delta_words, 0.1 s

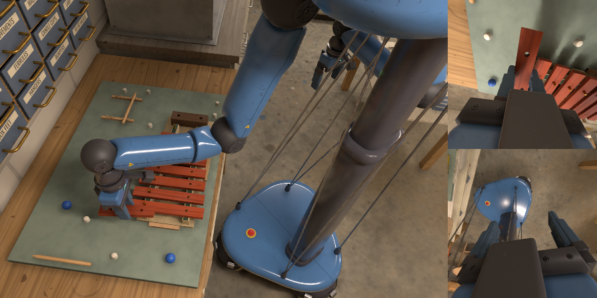R 412 803 962, 0 100 0, 83 0 56, 94. L -226 812 419, 9 99 -6, 7 5 100, 29. Base. Camera 930, 3 79 61, 100 -4 0

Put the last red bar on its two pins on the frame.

R right 0 L left 4 away 40 ccw 1 close 29 B500500500
